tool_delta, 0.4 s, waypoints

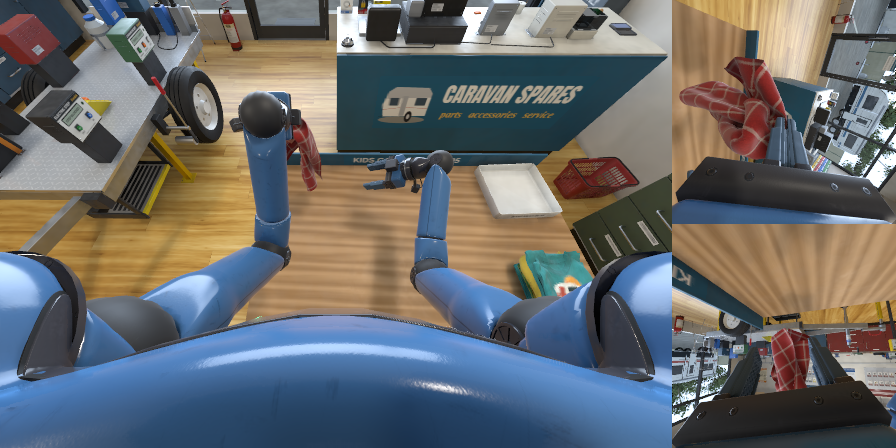R 117 608 508, -79 56 26, -22 14 -97, 66. L -127 394 528, 1 61 79, 0 -79 61, 2. Base. Head 0 62. Camera 846, 0 88 47, 100 0 0

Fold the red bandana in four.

R484498488 L500516486500500500503 B500500500
